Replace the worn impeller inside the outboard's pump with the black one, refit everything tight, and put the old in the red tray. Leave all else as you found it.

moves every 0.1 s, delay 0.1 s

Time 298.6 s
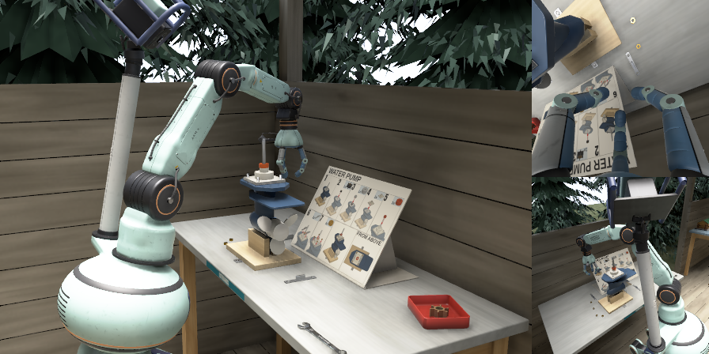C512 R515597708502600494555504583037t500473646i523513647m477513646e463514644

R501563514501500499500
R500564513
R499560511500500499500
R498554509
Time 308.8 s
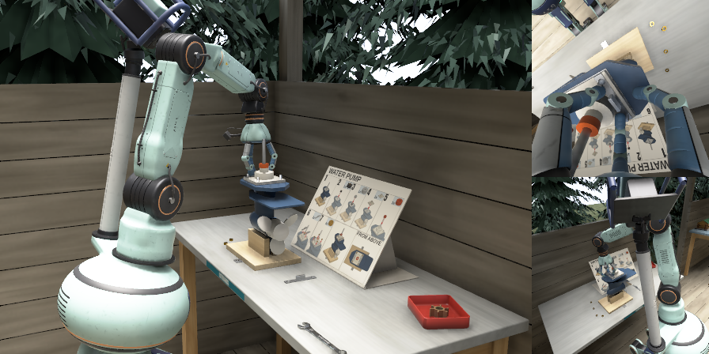C512 R488585679505599490555505583043t500469646i523513645m473515646e441496615

R500498500t500505499i492495498m506497498
R500494500t500504499i492496499m504498499
R500490500m504498499
R499488500t500504500i498499500m505497499
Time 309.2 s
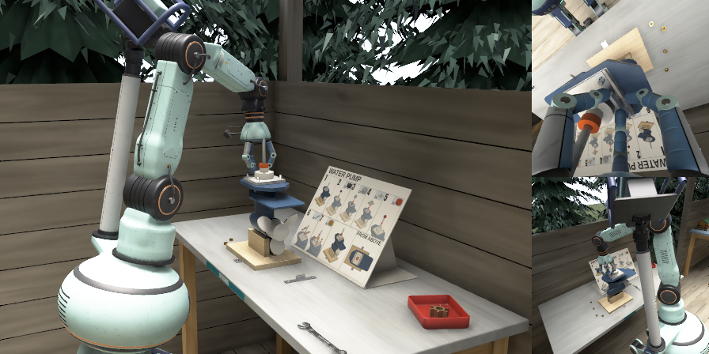C512 R488584679505599490555505583025t500476644i513507643m481511643e441496614

R499481502500498500500
R497470504500495501500t500497503i512507504m494503504
R497457502501492502500
R500444496501488502500i509505503
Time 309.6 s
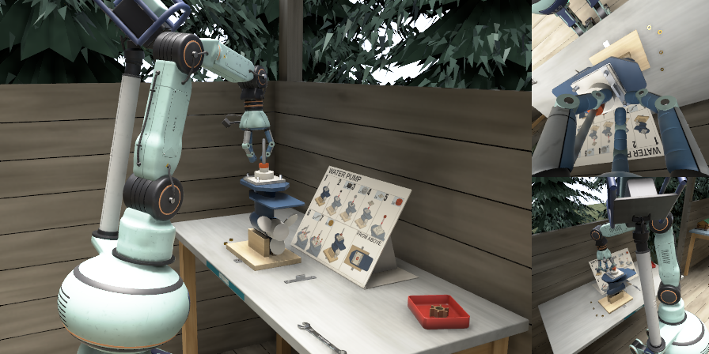C512 R488573680504600491551505586027t500476646i517510645m481511645e440496613

R505440486502484502500
R511443474502482503500t500499500m499501500
R517449462502481503500
R522457453502480503500
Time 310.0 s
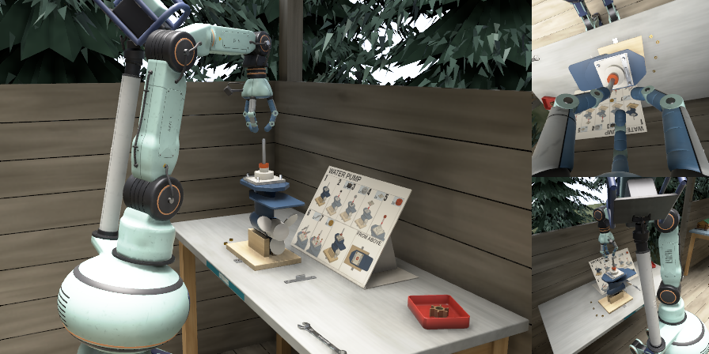C512 R492545670502600496525503597036t500474647i522513646m477513647e435494606

R525469446502479502500
R527482443502478502500
R529497440502478501500
R530512442502480501500
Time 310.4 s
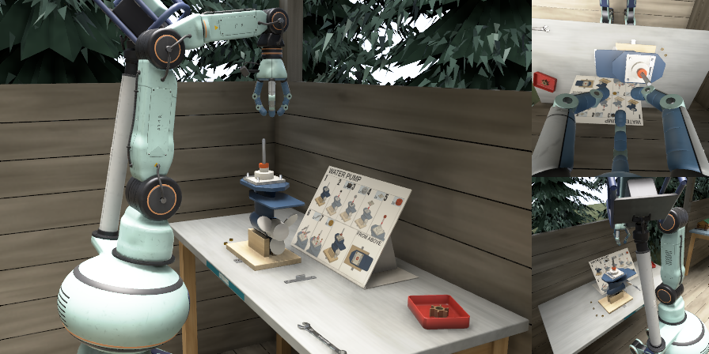C512 R504537646499600502492498600037t500473647i522513646m477513647e429494606

R528527446501482501500
R526541452501484500500
R521551461501486499500
R518560468501488499500
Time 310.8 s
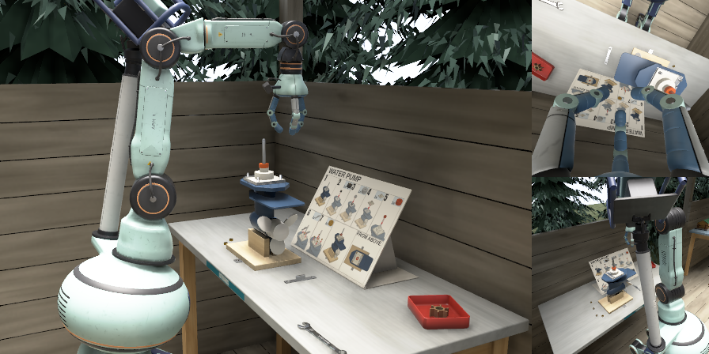C512 R514549627498600505470495595037t500473647i522513646m477513647e429494609

R514563476500491500500
R511567481500493500500
R509567486500495499500
R506568491500497499500
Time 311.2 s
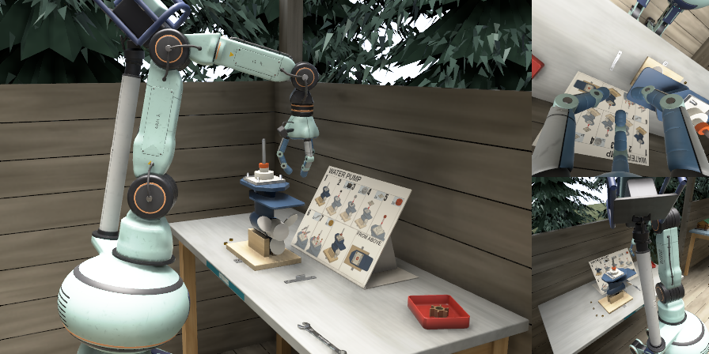C512 R520580617496600506457493590037t500473647i522513646m477513647e438495611

R504570495
R503570497
R502569500
R500569503
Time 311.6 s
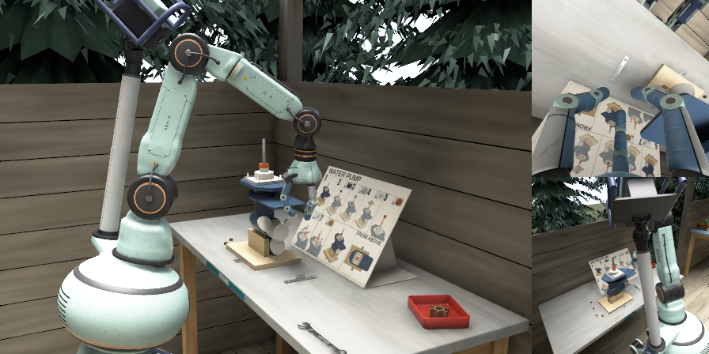C512 R522611616496600506456493590037t500473647i522513646m477513647e452499611

R499566504
R499564504
R499553504
R499538503
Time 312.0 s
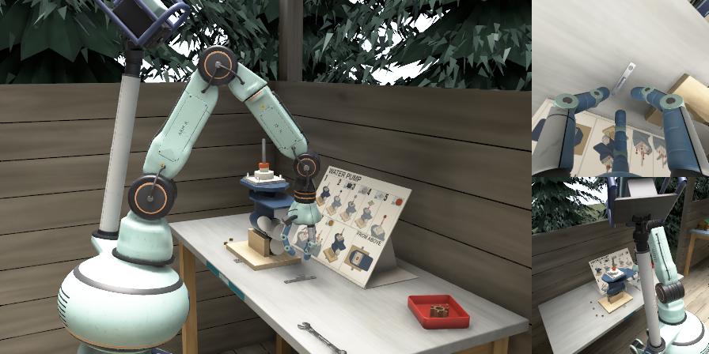C512 R522635618496600506456493590037t500473647i522513646m477513647e465504612

R498523502
hold
R500502500
hold
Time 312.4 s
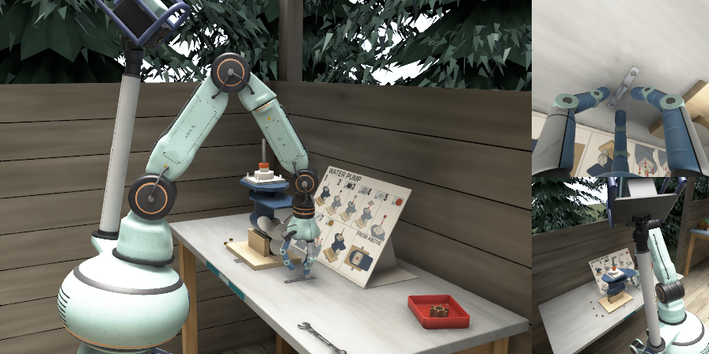C512 R521643619497600506457493590037t500473647i522513646m477513647e473509614

hold
hold
R501507497500501500500
R502515495500502500500
R502517496
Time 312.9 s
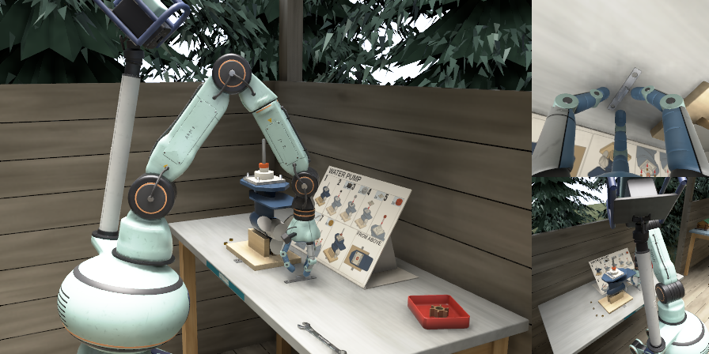C512 R522646617497600506458493590037t500473647i522513646m477513647e476511613

R501514498501501500500
R500508499
hold
hold
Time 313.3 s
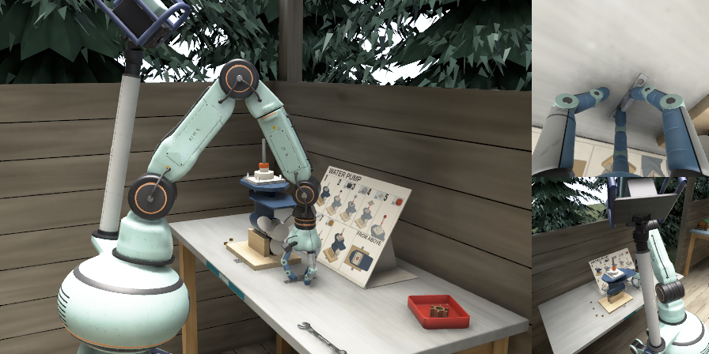C512 R522650617497600507459492591037t500473647i522513646m477514647e479513613

Rt500505500i496498500m504497500
hold
Rt500505500i496498500m504497500
Rt500505500i501500500m500499500
R500501500t500505500i501500500
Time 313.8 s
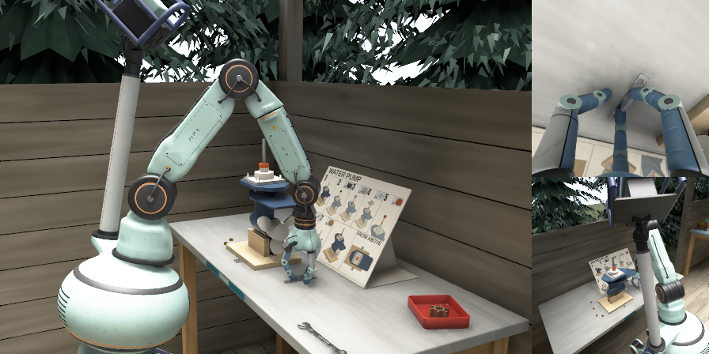C512 R522650617497600507459492591031t500478647i521512647m479512647e478513613

Rt500505500
Rt500505500
Rt500505500
Rt500505500
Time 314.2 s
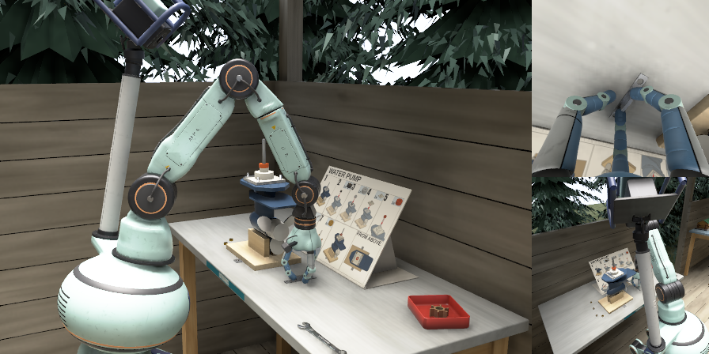C512 R522650617497600507459492591027t500485647i521512647m479512647e478513613

Rt500505500
Rt500505500
Rt500505500
Ri499500500m501500500
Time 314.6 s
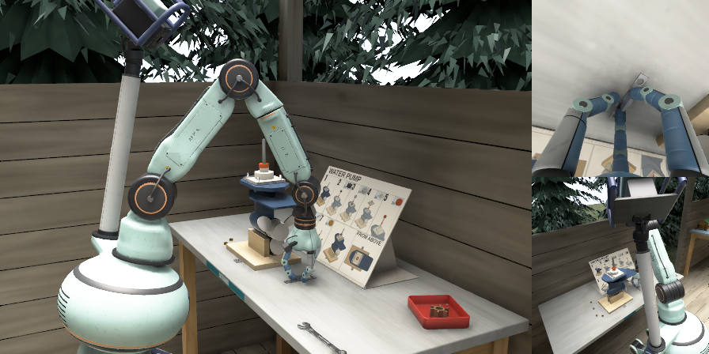C512 R522650617497600507459492591023t500491647i521512647m479512647e479513613

Rt500503498i495497498m505497498
Rt500505496i491495496m509495496
Rt500506496i488494495m512493495
hold
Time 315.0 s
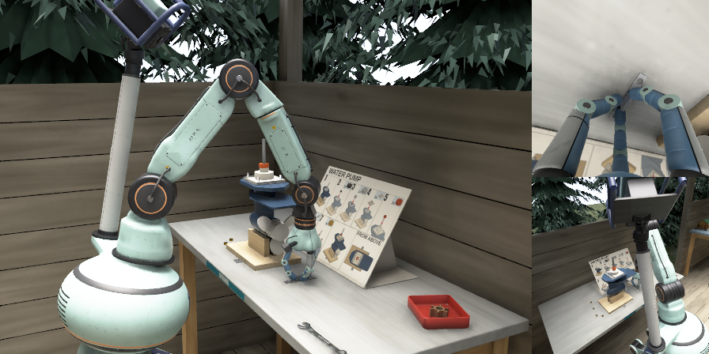C512 R522650617497600507459492591017t500496645i520510646m480511646e479513613

Rt500502499
hold
hold
R500495500m511498496
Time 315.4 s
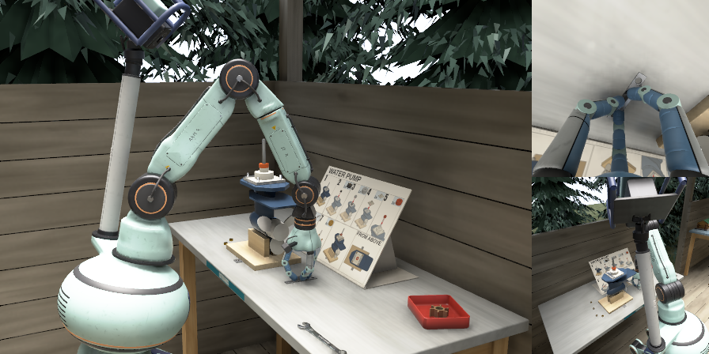C512 R522650617497600507459492591013t500499643i520508645m480508646e479513613

R500491500
R500489500
R501486500
R502478500
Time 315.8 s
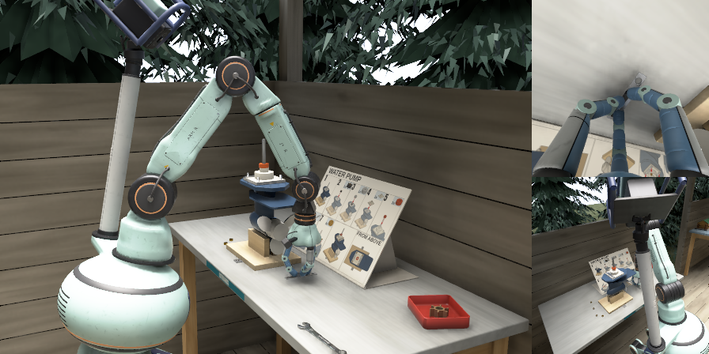C512 R522646617497600507459492591013t500499643i520508645m480508646e476511613

R503468501
R505454501
R505444502
R504436504
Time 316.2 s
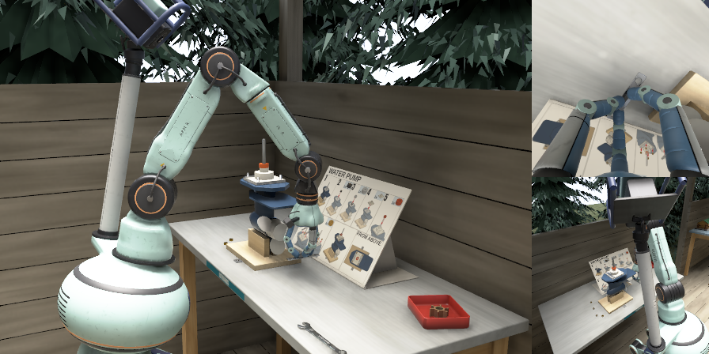C512 R524630617497600507459493591013t500499643i520508645m480508646e467505612

R501435506
R496435510
R489439515
R481446524500499501500
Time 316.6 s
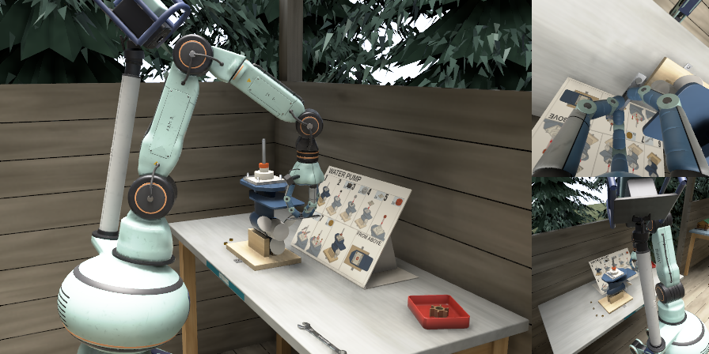C512 R522598622498600507459493591013t500499643i520508645m480508646e446497611

R474453534
R470466543500498501500
R467475550
R469483551m511499496
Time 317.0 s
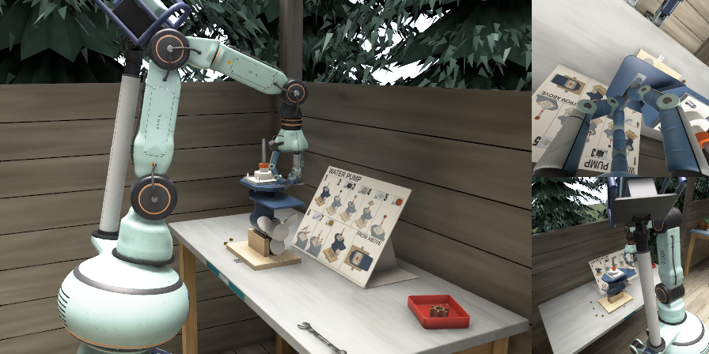C512 R509582639497600506457494590013t500499643i520508645m480508646e432494608

R473488548501499500500
R479492538
R486496526
R494499513m511498496
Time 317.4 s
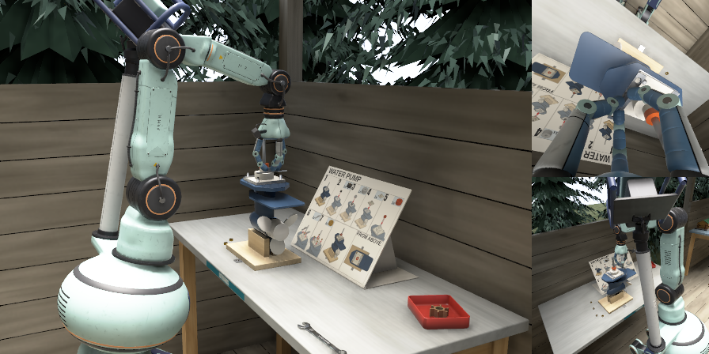C512 R500578654498600506456494590013t500499643i520508645m481509646e430494606

R498500505
R500500501
hold
hold
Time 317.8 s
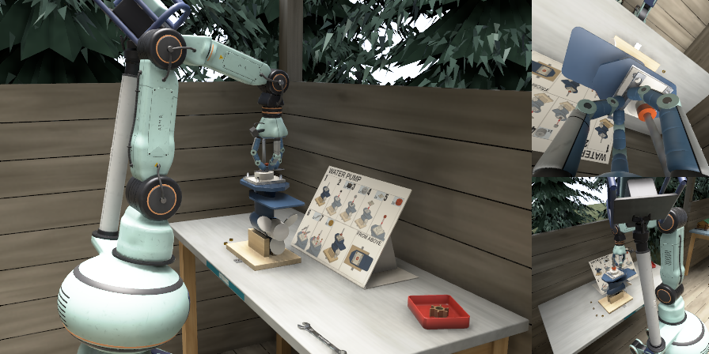C512 R500578657497600506456493590013t500499643i520508645m481509646e431494605

hold
R500504502503500501500
R501507503505500502500i489498496
R501507502
R500506501
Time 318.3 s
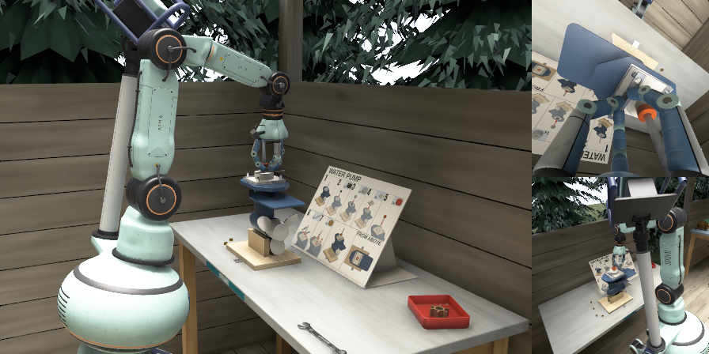C512 R500579657496599510456489589013t500499643i520508645m481509646e431494606

R499504501
R499503501t500501499
R499502501
hold
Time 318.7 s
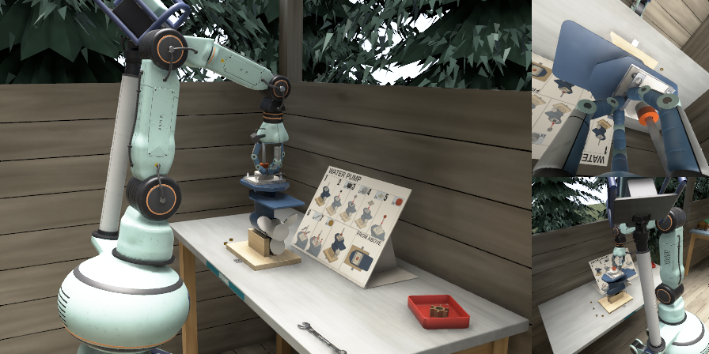C512 R500581658496599511456488589014t500499643i520508645m481509646e432494606

R500501500
R500502500
R500503500
R500504500
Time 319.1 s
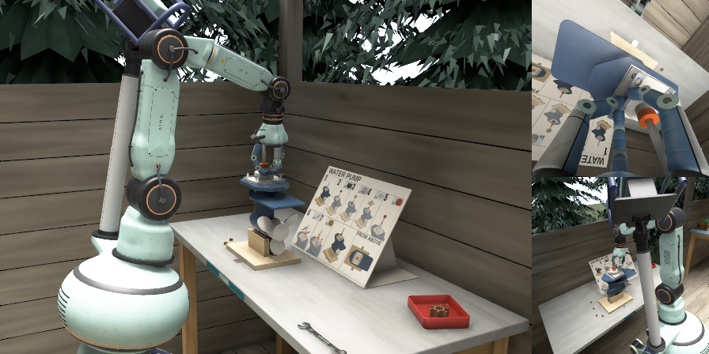C512 R499582658496599511456488589014t500498643i520508645m481509646e432494606

R500503500
Ri489499496
R500500500
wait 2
R500503500
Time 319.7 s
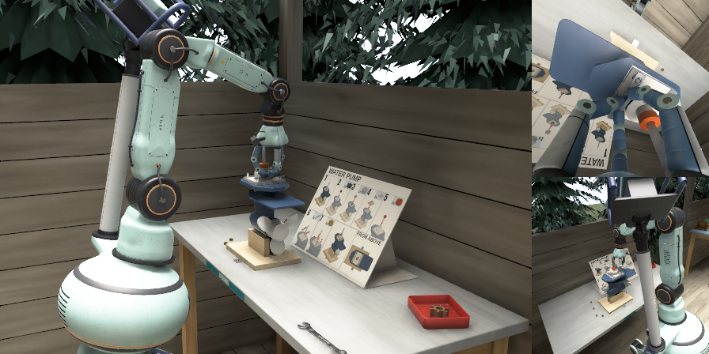C512 R499583658496599511456488589014t500498643i520508645m481509646e432494607

R500506500
R500506500
R500505500
Ri488499496
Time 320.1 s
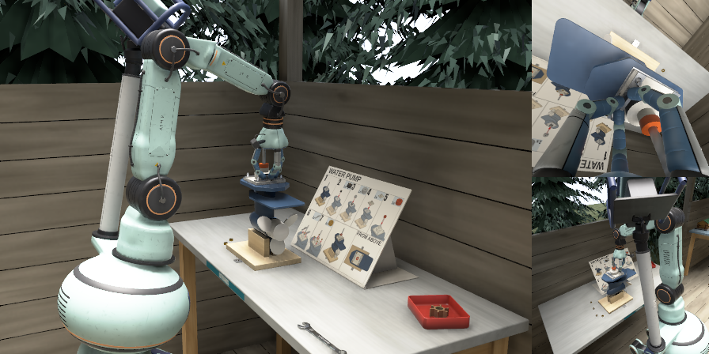C512 R499586658496599511456488589014t500498643i520508645m481509646e433494607

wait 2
Rt500501500i494499498m506499498
Rt500499500i499500500m501500500
Rt500498500i502501500m498501500
Rt500496500i504502500m496502500
Rt500483501i509507500m491506500
Rt500480502i515511501m486511501
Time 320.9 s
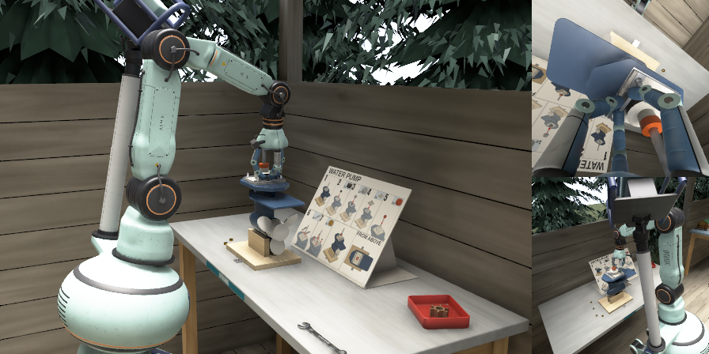C512 R499586658496599511456488589017t500496643i521509645m479509646e433494607

Rt500479503i515513501m485512501
Rt500486502i513511501m488510500
Ri509508501m492507500
Ri498499500m502499500
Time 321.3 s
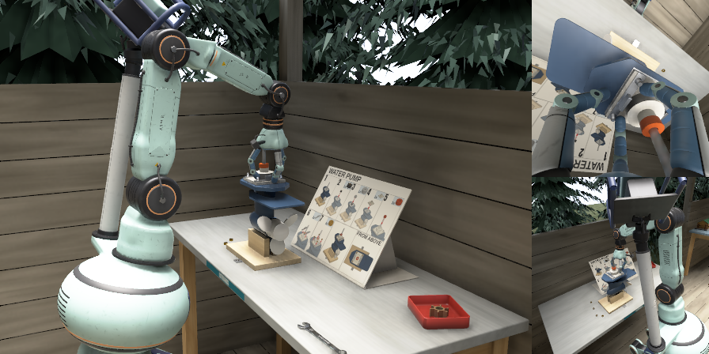C512 R499586658496599511456488589058t500473646i536521646m464521646e433494607

Ri491494500m509494500
Ri488492500m511492500
hold
Rm504497500
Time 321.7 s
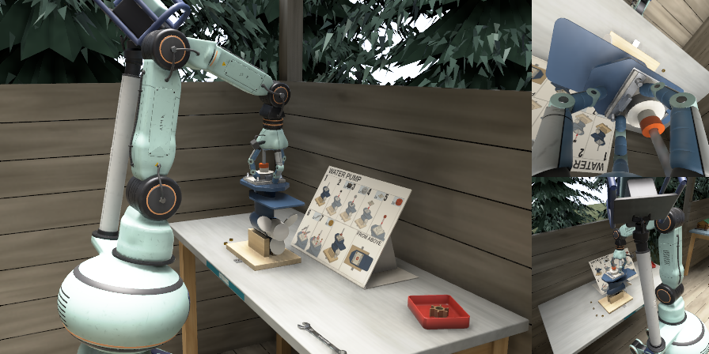C512 R499586658496599511456488589051t500470646i530518646m470517646e433494607

hold
Ri499499500m502498500
Rm502498500
hold
Ri499498500m502498500
hold
Rm502497500
R500498500m502497499
R500494499
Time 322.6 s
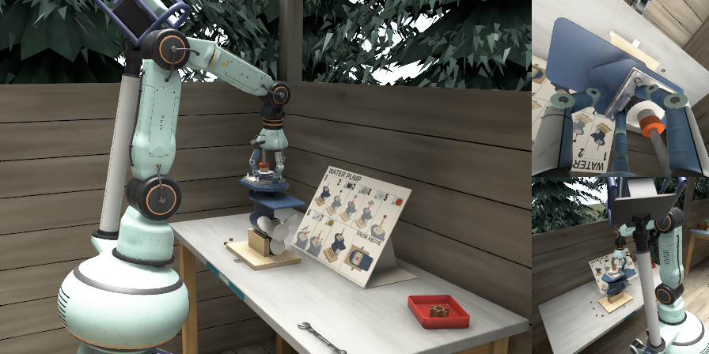C512 R499586658496599511456488589047t500470646i527516647m473516647e433494607

R500490499i499498500
R500488500i499500500m499500500
R498488500498508501500i500501500m499501500
R495488498496521501500
